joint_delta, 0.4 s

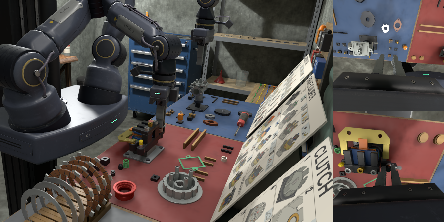R joints -86 78 -78 108 62 70 157, 367 22 80, 0 0 -100, -18 98 0, 12. L joints 17 4 9 103 -22 71 -1, 379 333 223, 0 0 -100, 0 -100 0, 21. Torso joints 531. Base. Camera 687 -714 411, -36 87 -34, 91 40 8

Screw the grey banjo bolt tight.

R502501500500500500509515 B500500500
